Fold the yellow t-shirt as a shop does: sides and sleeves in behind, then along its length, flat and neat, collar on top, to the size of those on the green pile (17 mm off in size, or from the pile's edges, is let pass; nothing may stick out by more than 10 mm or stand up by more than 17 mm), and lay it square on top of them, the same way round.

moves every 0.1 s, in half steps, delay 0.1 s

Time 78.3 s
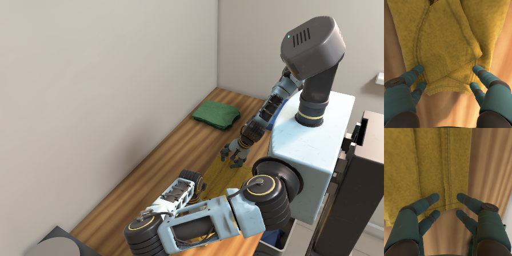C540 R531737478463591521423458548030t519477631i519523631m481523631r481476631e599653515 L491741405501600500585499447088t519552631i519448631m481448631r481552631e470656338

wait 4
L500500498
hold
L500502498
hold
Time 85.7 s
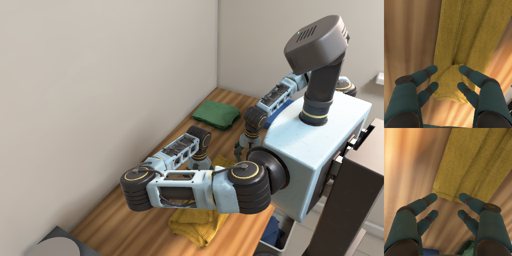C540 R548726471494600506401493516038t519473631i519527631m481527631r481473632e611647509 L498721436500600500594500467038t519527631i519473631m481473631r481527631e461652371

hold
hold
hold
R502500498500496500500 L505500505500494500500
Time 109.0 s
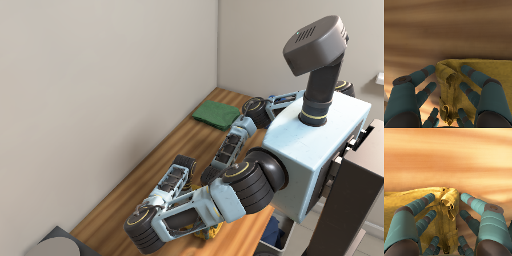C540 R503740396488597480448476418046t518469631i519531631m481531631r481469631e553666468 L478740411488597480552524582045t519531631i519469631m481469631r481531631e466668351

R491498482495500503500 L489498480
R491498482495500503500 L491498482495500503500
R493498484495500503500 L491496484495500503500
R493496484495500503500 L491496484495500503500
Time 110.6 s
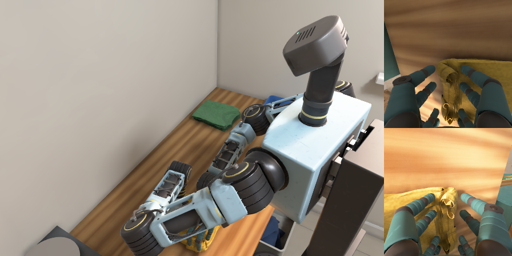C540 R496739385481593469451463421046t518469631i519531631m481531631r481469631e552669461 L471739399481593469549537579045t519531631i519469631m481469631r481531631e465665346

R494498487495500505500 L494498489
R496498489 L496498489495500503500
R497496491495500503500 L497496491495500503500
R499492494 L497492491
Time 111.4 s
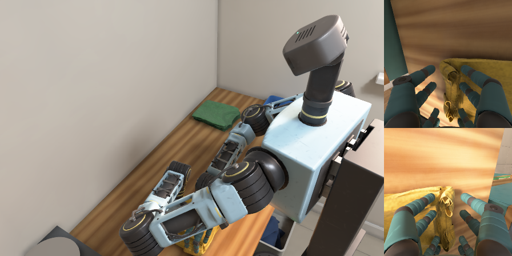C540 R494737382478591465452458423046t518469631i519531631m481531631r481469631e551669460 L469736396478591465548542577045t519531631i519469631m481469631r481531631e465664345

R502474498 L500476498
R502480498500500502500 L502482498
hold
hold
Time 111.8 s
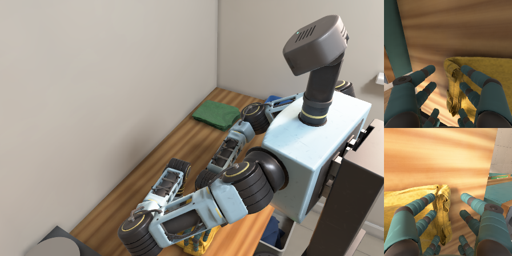C540 R494733382478591464452458423046t518469631i519531631m481531631r481469631e551667461 L469733396478591464548542577045t519531631i519469631m481469631r481531631e464663344

hold
L502498500
hold
R507498505502500498500 L505498507502500500500e497496508
R513496517505500497500 L511496516505500497500
R520494526509500494500 L517494528509500496500
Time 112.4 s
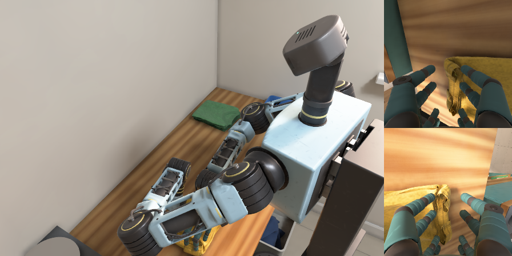C540 R494733382478591465452458423046t518469631i519531631m481531631r481469631e551667461 L469733396478591465548542577045t519531631i519469631m481469631r481531631e464663344

R522494535512500492500 L523494533512500492500
R524496537514500490500 L524496537516500491500
R526496537516500489500 L526496537516500491500
R528496538518500489500 L525496539518500491500
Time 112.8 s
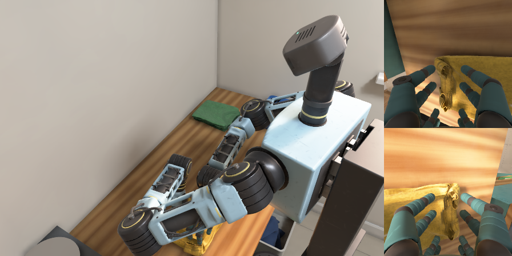C540 R497732388482594471450466420046t518469631i519531631m481531631r481469631e551666464 L472732402482594471550534580045t519531631i519469631m481469631r481531631e464663346

R527496540518500489500 L525496539518500489500
R525498539519500487500 L525498539521500487500
R526500537521500487500 L524500537521500487500
R524504535521500487500 L524504537521500487500
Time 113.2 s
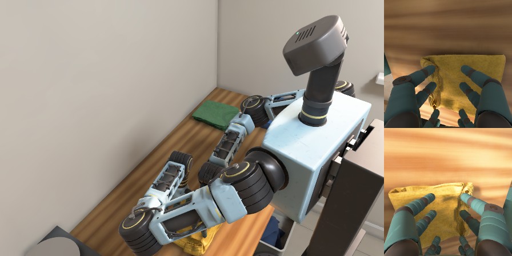C540 R502732395489598481448478417046t518469631i519531631m481531631r481469631e551663466 L477732409488598482552522583045t519531631i519469631m481469631r481531631e464664347

R525510533521500487500 L522510535521500487500
R523518533521500487500 L523516533521500487500
R519522528521500487500e489492484 L520522526521500487500
R514522521516500489500 L514522521516500491500e501502492
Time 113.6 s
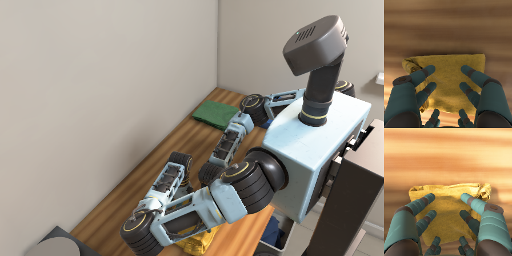C540 R506734401496600493447492416046t518469631i519531631m481531631r481469631e550662466 L480734415496600493553508585045t519531631i519469631m481469631r481531631e465665346

R510522512512500492500 L510522512511500494500
R507520507 L507520505
R506520503 L506520503
R504518503 L504518503
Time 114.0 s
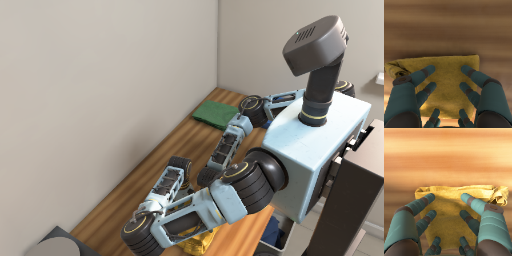C540 R507738403501600499447500415046t518469631i519531631m481531631r481469631e549661464 L482738417499600499553501585045t519531631i519469631m481469631r481531631e465666346

R504518501 L504516503
R504514503 L504514503
R505508505 L505508505
R508502510 L508502510
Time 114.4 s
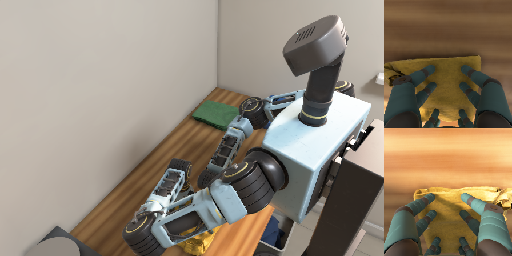C540 R507741403501600500447500415045t518469631i519531631m481531631r481469631e549663463 L482741418499600499553501585045t519531631i519469631m481469631r481531631e466667346

R512500514 L512500514
R514500521 L514498521
R516500525 L516498525
R517500528 L517498528
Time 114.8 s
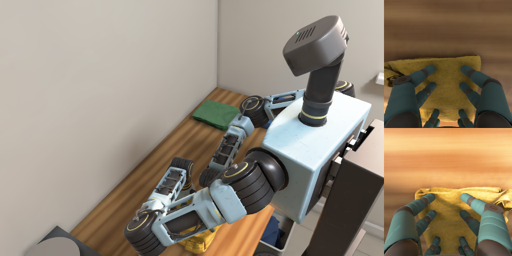C540 R509741406500600499447500415045t518469631i519531631m481531631r481469631e550663465 L483741420500600499553501585045t519531631i519469631m481469631r481531631e466668348

R521500530 L519500530
R522500535 L523500533
R524500537 L524498537t499500500
R523500539 L525498539
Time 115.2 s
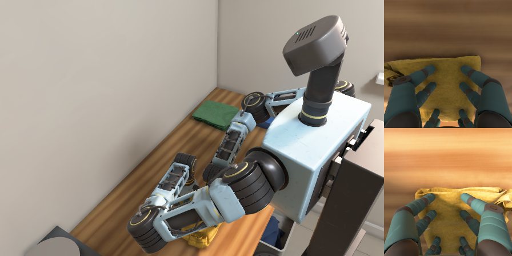C540 R512741411500600499447500415045t518469631i519531631m481531631r481469631e552662471 L486741426500600499553501585045t519531631i519469631m481469631r481531631e467670353

R525498539 L525498539
R525498541 L525500541
R527498542 L527500542e508506544
R527500543 L527498542t501500500
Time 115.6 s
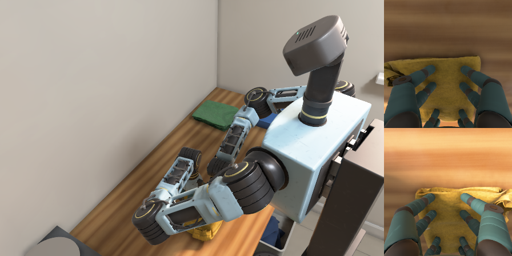C540 R516741418500600499447500415045t518469631i519531631m481531631r481469631e556662477 L490741433499600499553501585045t518530631i519469631m481469631r481531631e469673360

R527500543 L527498542
R527500542e522486535 L527498542
R527500542 L527500543
R527500542 L527500542
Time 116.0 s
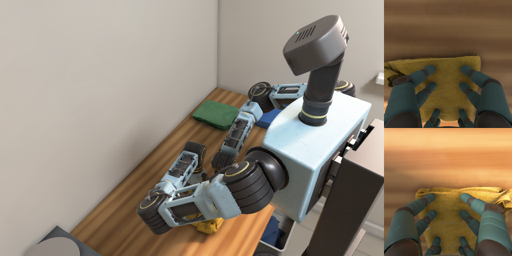C540 R520741425500600499447499415045t518469631i519531631m481531631r481469631e560660484 L494741440499600499553501585045t519530631i519469631m481469631r481531631e470674368

R525500539 L525500539
R524500537 L526498537
R522500535 L522498535
R520500534 L521498532
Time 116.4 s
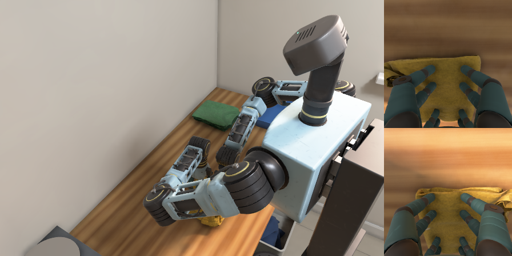C540 R524741432500600499447500415045t518469631i519531631m481531631r481469631e565658489 L498741447499600499553501585045t519530631i519469631m481469631r481531631e473675375

R521500530 L519500530
R517500528 L519500528
R516498523 L516500525
R513498521 L513498521t499501500
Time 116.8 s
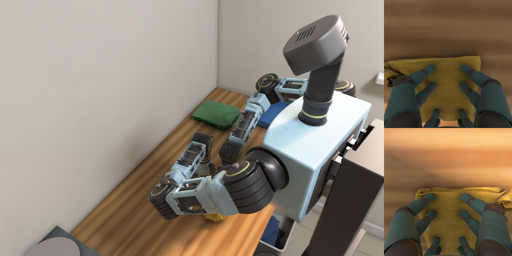C540 R527741437500600499447500415045t518469631i519531631m481531631r481469631e569657493 L501741452499600499553501585045t519530631i519469631m481469631r481531631e476676380

R511500516 L511498516
R508500510 L508498510
hold
hold
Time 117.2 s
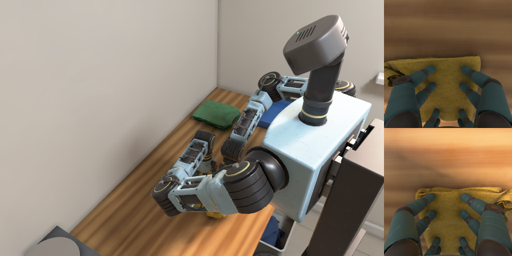C540 R528741440500600499447500415045t518469631i519531631m481531631r481469631e571656495 L503741455499600499553501585045t518531631i519469631m481469631r481531631e478676383

Lt501500500
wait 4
L500500498
hold
hold
Lt500499500
hold
hold
R500492500 L500492498
R500484500 L500486498
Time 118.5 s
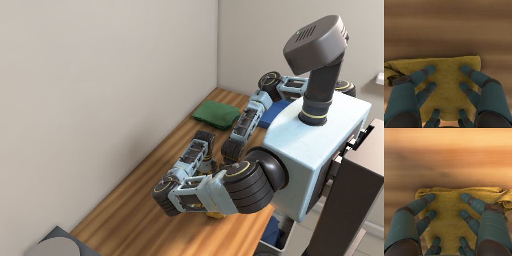C540 R528741440500600499447500415045t518469631i519531631m481531631r481469631e572656495 L503741454499600499553501585045t519530631i519469631m481469631r481531631e478676383

R500478498 L500478498502500498500
R500474498 L501474496
R499474496502498502500 L499472494
R497474491 L497474491e497502493
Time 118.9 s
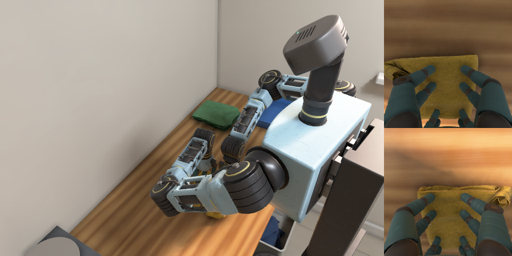C540 R528737440500600500447500415045t518469631i519531631m481531631r481469631e572655496 L503738454500600500553500585045t519530631i519469631m481469631r481531631e477676383

R494476489497500504500 L496476489495500503500e502504498
R493478484491500504500 L493480484491500506500e506504503
R490482478488500508500 L490480478486500508500e503500505
R485484471486500510500 L485484471486500508500e498500500
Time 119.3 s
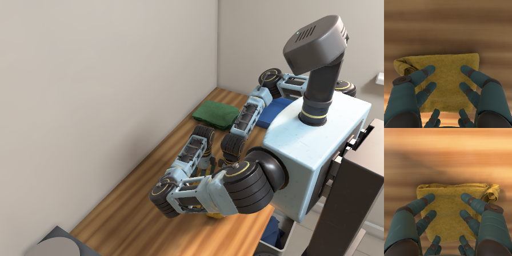C540 R527733438498600497447497415045t518469631i519531631m481531631r481469631e572653496 L502734452498600498553503585045t519530631i519469631m481469631r481531631e477676382

R481486462486500510500e493502495 L480486464486500508500e494498491
R478488455486500508500 L475488457486500510500
R476490453486500508500 L474490455486500508500
R476492453488500508500 L474492453488500508500
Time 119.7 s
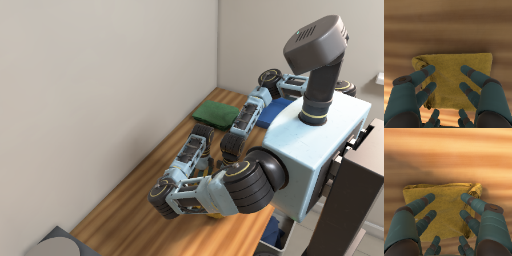C540 R523731432493599489448487416045t518469631i519531631m481531631r481469631e571653496 L498731446493599490553512584045t519530631i519469631m481469631r481531631e476676380

R476494455488500508500 L475494457489500506500
R481496462491500506500 L479496462491500506500
R486498475 L486498475
R494500487
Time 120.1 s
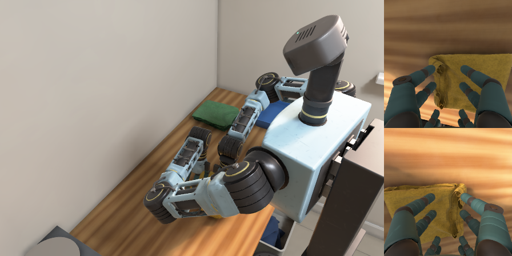C540 R519730424489598483448480417045t518469631i519531631m481531631r481469631e568655493 L494730439490598484552519583045t519530631i519469631m481469631r481531631e474675376

hold
hold
hold
R499500494502500498500 L499500492
R496502489505500497500 L497502485502500498500
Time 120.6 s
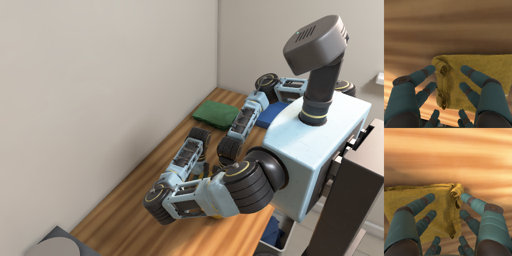C540 R518731423489598483448479417045t518469631i519531631m481531631r481469631e568656492 L493731438489598483552520583045t519530631i519469631m481469631r481531631e473675376

R491504482507500497500 L495504481507500497500
R489506480507500495500 L494506477507500495500
R490508478509500496500 L494508477509500494500
R490510478509500494500 L492510476509500494500
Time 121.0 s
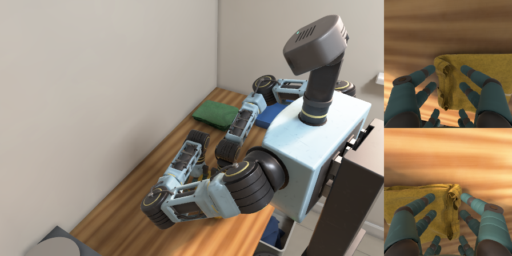C540 R517731421491599486448483416045t518469631i519531631m481531631r481469631e564657489 L492731436491599486552517584045t519530631i519469631m481469631r481531631e472675371

R491514480509500494500 L494514479509500494500
R493514482511500494500 L493514482509500494500
R494516487511500494500 L496516487509500494500
R496516491509500496500 L498518489509500496500
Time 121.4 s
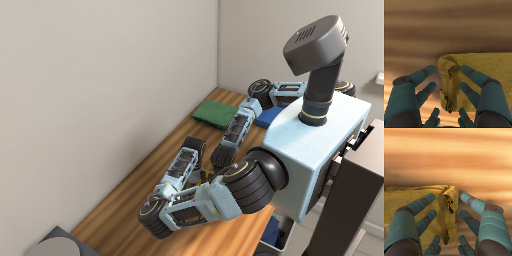C540 R515734418495599491448490416045t518469631i519531631m481531631r481469631e559658484 L491733432495599491553511584045t519530631i519469631m481469631r481531631e471675364

R497518493507500495500 L499518492509500496500
R499518494507500497500 L499518494507500495500
R501520496507500497500 L499520494505500495500
R501520496507500497500 L499520496505500497500
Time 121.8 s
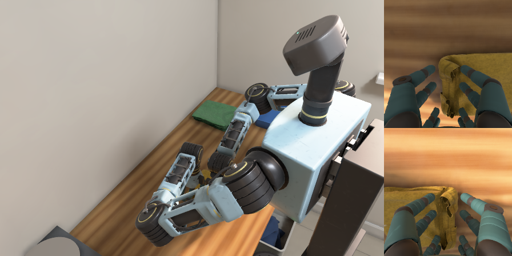C540 R514737417498600496447496415045t518469631i519531631m481531631r481469631e556659479 L490737431498600496553505585045t519530631i519469631m481469631r481531631e470675360

R502518498 L500518498505500497500
R502514498504500499500 L502514498504500499500
R502510498 L502510500
L502504500
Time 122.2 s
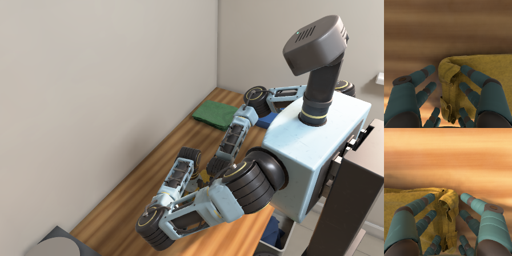C540 R514740416500600499447499415045t518469631i519531631m481531631r481469631e555660477 L490740430500600499553501585045t519530631i519469631m481469631r481531631e471676358

hold
hold
hold
R502498500
